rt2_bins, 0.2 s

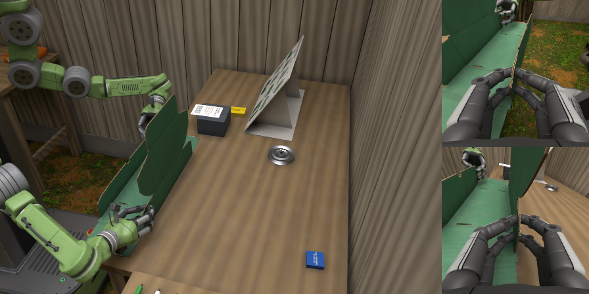R 608 -178 829, 23 93 -30, 96 -18 19, 0, tips 19 -1 143, 18 11 146, -18 6 146, -18 -7 147. L 487 162 826, 12 -89 -43, -99 -13 0, 0, tips 19 4 143, 18 -7 146, -18 -8 147, -18 4 146. Base. Camera 973 -842 1640, -17 77 -61, 98 21 0

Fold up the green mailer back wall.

0 124 128 127 119 110 138 255 128 128 128 128 128 128 128 127 127 128 128 128 133 127 126 133 157 133 255 128 129 128 128 129 127 128 129 127 128 128 128 128 128 128
